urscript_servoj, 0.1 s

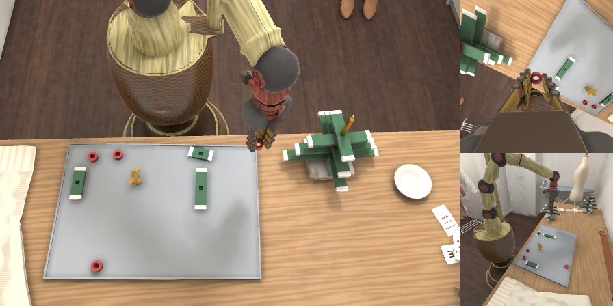R joints -31 8 18 87 -1 67 -1, 522 290 231, 1 -1 -100, 53 -85 2, 25. Torso joints 148. Base. Camera 954 174 1080, -43 5 -90, 3 100 4
servoj([-0.5393, 0.1439, 0.3094, 1.5155, -0.0158, 1.1653, -0.0148])
rq_move(207)
set_torso([0.148])
set_base([0.000, 0.000, 0.0000])

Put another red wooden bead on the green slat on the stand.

servoj([-0.6230, 0.1855, 0.2781, 1.4460, -0.0068, 1.2246, -0.0313])
rq_move(255)
set_base([0.000, 0.000, 0.0003])
